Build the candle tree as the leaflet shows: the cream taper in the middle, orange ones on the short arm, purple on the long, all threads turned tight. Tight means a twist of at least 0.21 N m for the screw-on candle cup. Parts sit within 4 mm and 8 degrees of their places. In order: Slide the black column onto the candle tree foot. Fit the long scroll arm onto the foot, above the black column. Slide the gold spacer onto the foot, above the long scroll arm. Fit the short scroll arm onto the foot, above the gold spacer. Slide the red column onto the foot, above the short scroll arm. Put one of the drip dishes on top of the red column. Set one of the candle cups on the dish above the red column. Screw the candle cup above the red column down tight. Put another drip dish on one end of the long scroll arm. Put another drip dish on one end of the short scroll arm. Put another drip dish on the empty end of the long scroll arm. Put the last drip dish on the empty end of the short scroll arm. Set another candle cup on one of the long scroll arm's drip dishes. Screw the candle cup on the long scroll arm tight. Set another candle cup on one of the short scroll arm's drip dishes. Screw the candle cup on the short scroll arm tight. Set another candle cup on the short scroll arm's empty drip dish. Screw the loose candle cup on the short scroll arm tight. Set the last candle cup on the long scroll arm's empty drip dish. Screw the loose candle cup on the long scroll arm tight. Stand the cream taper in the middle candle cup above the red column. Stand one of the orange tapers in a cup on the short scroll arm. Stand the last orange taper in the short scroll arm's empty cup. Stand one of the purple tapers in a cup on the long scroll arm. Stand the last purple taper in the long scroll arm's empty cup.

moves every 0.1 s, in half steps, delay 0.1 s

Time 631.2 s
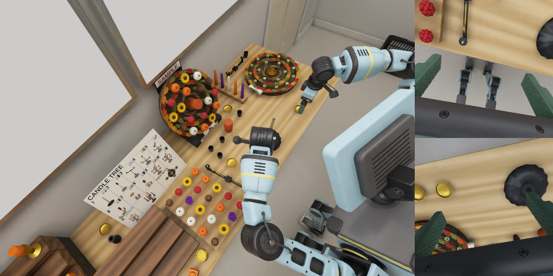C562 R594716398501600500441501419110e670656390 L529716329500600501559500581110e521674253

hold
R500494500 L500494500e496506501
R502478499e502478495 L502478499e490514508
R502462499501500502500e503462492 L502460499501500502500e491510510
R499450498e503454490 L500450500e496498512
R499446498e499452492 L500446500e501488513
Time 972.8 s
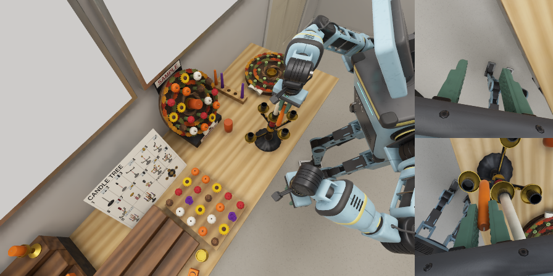C562 R558688371500600500422500562014e595651437 L557714292499600500487500599044e622680255

R518506485
R527510476e504494494
R533514474499500498500e505492492
R526514479e502498493
R515512488
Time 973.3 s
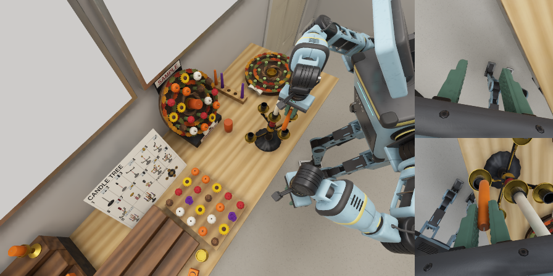C562 R565691366500600500422500562014e596650436 L557714291500600500487500599044e622680255

R506504493
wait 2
R500500500
hold
R500502500
R500504500
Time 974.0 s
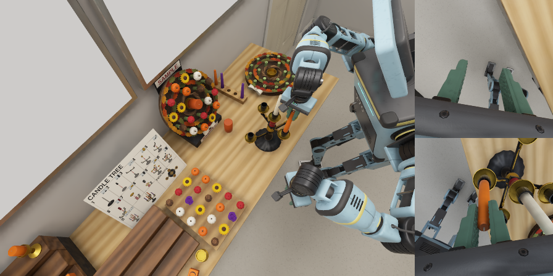C562 R566692365500600500422501562014e595650435 L557714292499600500487500599044e622680255

R501506502
R501508502
R500510500
R500510500
R500510500
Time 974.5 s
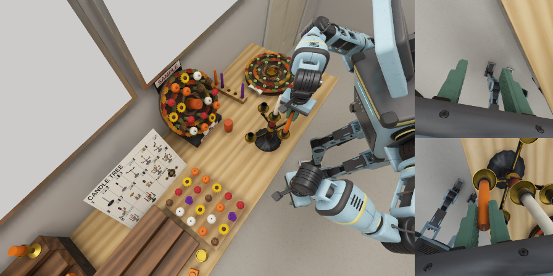C562 R566694365501600500421501562014e595651436 L557714292499600500487500599044e622680255

R500508500
R500508500
R500510500
R500510500
R498510501
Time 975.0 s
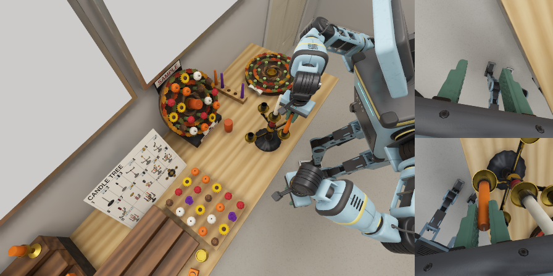C562 R566697365500600500422501562014e594652436 L557714292499600500487500599044e622680255

R498510501
R500508500
hold
R500504500
R500500500
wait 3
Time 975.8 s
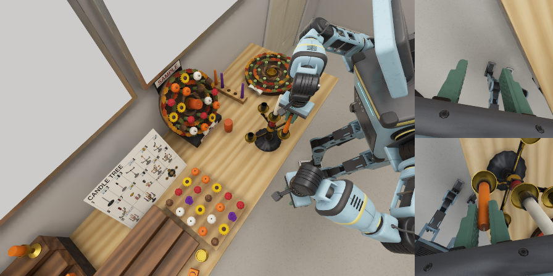C562 R566698365500600500422501562014e594653437 L557714292499600500487500599044e622680255

hold
hold
R500500500500500500518
hold
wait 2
R500490500
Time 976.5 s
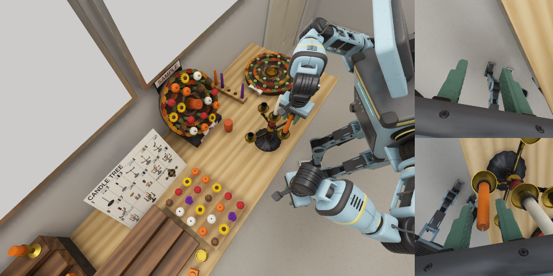C562 R566698365500600500421501562032e594653437 L557714292499600500487500599044e622680255

R500470500
R503452501
R504444505
R512458519500504500500
R523488543500510500500
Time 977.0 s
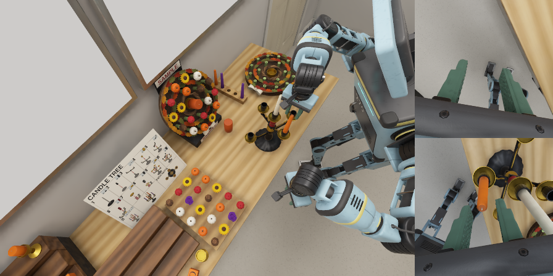C562 R566688366500600499422501562032e596649435 L557714291499600500487500599044e622680255

R522510569500516500503
R514522591500520500500
R498524606502524499500
R475522613502524499500e509510600
R458520613500524500500e511512590
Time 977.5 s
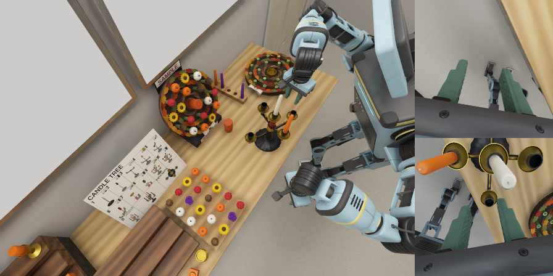C562 R569691389500600500434500575035e596648457 L557714292499600500487500599044e622680255

R449518612500524500500e512518581
R446516605500524500503e513518566
R450514592502520499500
R461508571502516499500
R475506546500510500500
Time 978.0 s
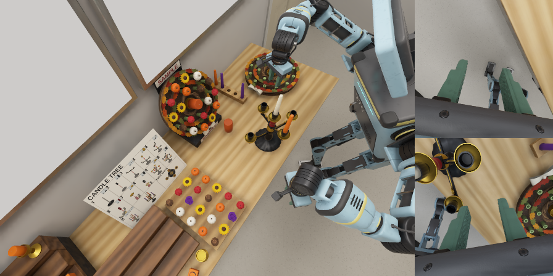C562 R555696417500600500452500587038e600653478 L557714292499600500487500599044e622680255

R486504525501506502500
hold
R498500501500500500500
hold
hold
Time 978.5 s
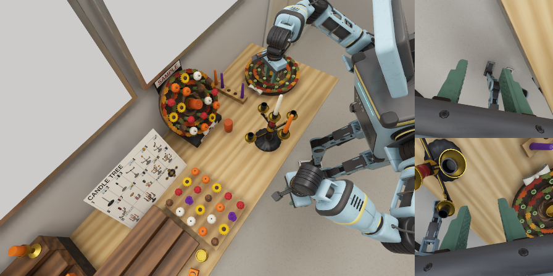C562 R553696421500600500455500589038e600654482 L557714291499600500487500599044e622680255

B502502500
B507509500
B514517500
B519524499
B522527499
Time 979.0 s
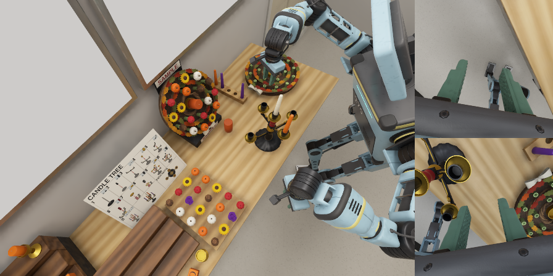C562 R549696417499600499455500589038e597654478 L553713287499600500487500599044e619680251

R499500498 B521525500
B517520500
B511513500
hold
hold
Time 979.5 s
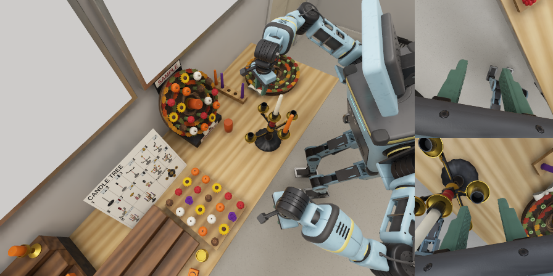C562 R540696405500600500455500589038e588654466 L544714275500600501487499599044e609680239

hold
hold
hold
hold
hold
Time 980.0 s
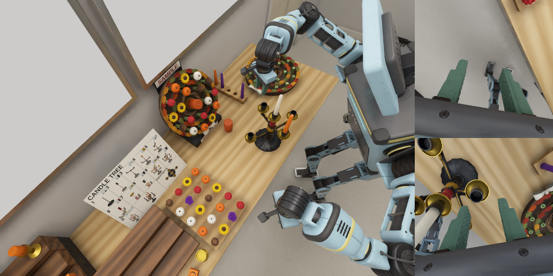C562 R540696406500600500455500589038e588654466 L544714276499600500487500599044e609680239

hold
R492506514499504503500
R479514530498510505500
R463526553497516508500
R449536573494522513500
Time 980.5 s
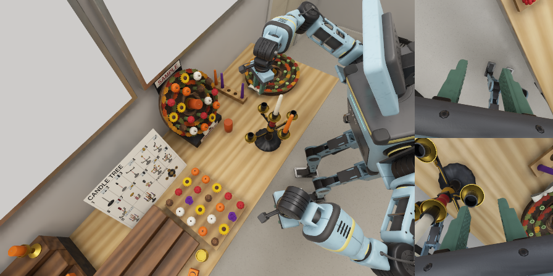C562 R537698410497600499460500591038e589656468 L544714276499600500487500599044e609680239

R441542585495526515500
R438542589495528515500
R438542589496528517500
R440542588498528518500e516526535
R439542590498528518500e513524529
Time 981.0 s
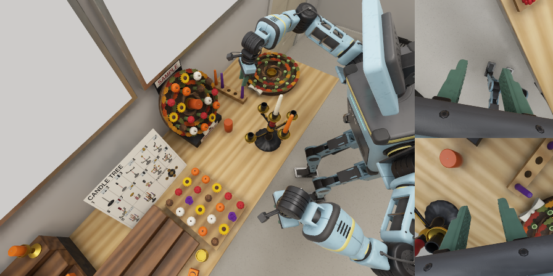C562 R521710434482598497484500599038e592664480 L544714276499600500487500599044e609680239

R439542590500528517500e508522521
R439542590500528517500
R439540590500528517500
R439542592502528516500
R439542592503528518500
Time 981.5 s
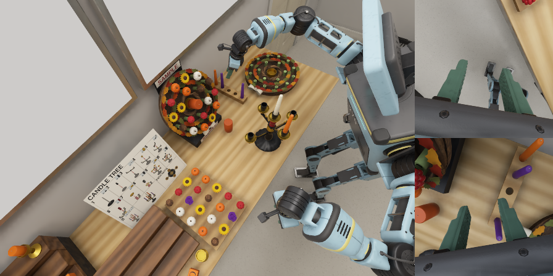C562 R504722459467594503510500599038e594671486 L544714276499600500487500599044e609680239

R439542590505528518500
R440540590504528516500
R447534579503524514500
R457528566505520513500
R469518542504514509500
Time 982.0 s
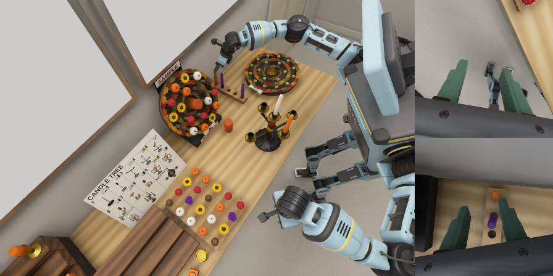C562 R488732483456589516534500594038e590680483 L544714276499600500487500599044e609680239

R482510524502508506500
R491504510
hold
hold
hold
R499510498502502499500
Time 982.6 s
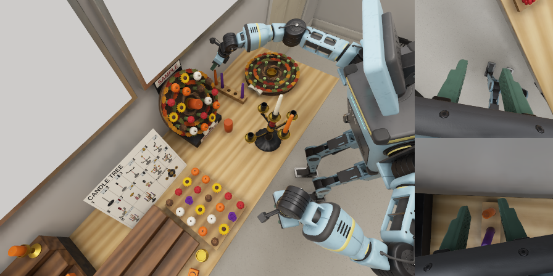C562 R485734488454587519539500592038e587683480 L544714276499600500487500599044e609680239

R499522498
R499536498
R500544500
R500546500
R500542500e497512497
